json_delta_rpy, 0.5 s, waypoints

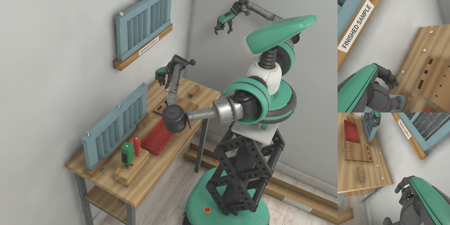R 401 -479 317, 0 -1 -100, 70 71 0, 41, tips 16 9 116, 15 85 118, 6 43 74, -9 40 66, -21 39 59. L 487 69 229, 3 15 -99, -88 47 4, 22, tips 15 -28 125, 24 -65 126, 6 -66 125, -9 -41 66, -22 -39 59. Base. Camera -174 1272 1291, 34 -65 -68, -86 -50 6

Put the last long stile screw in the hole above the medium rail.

{"right": {"position": {"x": 0.0, "y": -0.1, "z": -0.1}, "grip": 0.41, "thumb": {"thumb_x": -0.1, "thumb_y": -0.1, "thumb_z": 0.0}, "middle": {"middle_x": 0.0, "middle_y": 0.0, "middle_z": 0.1}, "ring": {"ring_x": 0.0, "ring_y": 0.1, "ring_z": 0.0}, "little": {"little_x": 0.2, "little_y": 0.0, "little_z": 0.0}}, "left": {"position": {"x": -31.6, "y": -179.4, "z": -67.3}, "rotation": {"roll": -4.7, "pitch": 0.8, "yaw": -8.8}, "thumb": {"thumb_x": -0.4, "thumb_y": -0.4, "thumb_z": 0.0}, "index": {"index_x": 0.0, "index_y": 0.1, "index_z": 0.0}, "middle": {"middle_x": 0.0, "middle_y": 0.1, "middle_z": 0.0}, "ring": {"ring_x": 0.0, "ring_y": 0.0, "ring_z": 0.1}, "little": {"little_x": 0.2, "little_y": -0.3, "little_z": -0.5}}, "base": {"forward": 0.0, "left": 0.1, "turn_left": 0.0}}
